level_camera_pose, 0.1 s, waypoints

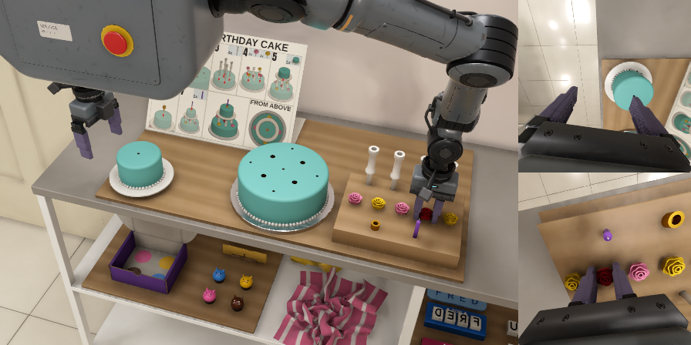R 390 982 1002, 0 100 0, -95 0 30, 30. L -358 869 1124, 4 100 -2, 48 0 88, 94. Base. Camera 1054, 1 65 76, 100 -1 0
R598745500500600500405500530030 L411717531504600498548500588094 B500500500

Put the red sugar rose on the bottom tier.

R597739501500600500405500531027
